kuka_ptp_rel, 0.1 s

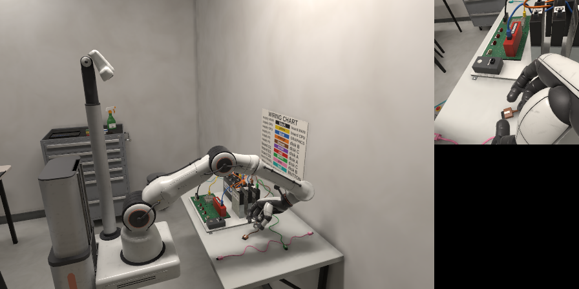R joints 5 56 65 -16 123 -125, 554 39 82, -68 -13 -72, 0 98 -17, 21, tips 24 37 155, 24 96 157, 9 62 105, -14 57 94, -30 55 85. Torso joints 485. Base. Camera 33 -931 814, 33 90 -29, 94 -34 -1

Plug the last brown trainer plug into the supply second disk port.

PTP_REL {A1 -0.46, A2 0.02, A3 0.17, A4 -0.38, A5 -0.34, A6 -4.79}
GRIP(20.8)
